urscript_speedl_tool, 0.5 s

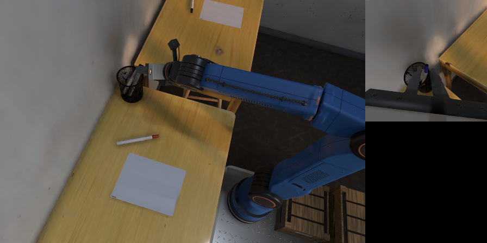R -67 750 637, -57 62 54, 82 41 40, 28. Camera 891, 9 86 49, 99 -10 0

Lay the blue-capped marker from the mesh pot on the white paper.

speedl(in_tool([0.000, 0.000, 0.009, 0.00, 0.00, 0.00]), a=5)
rq_move(254)
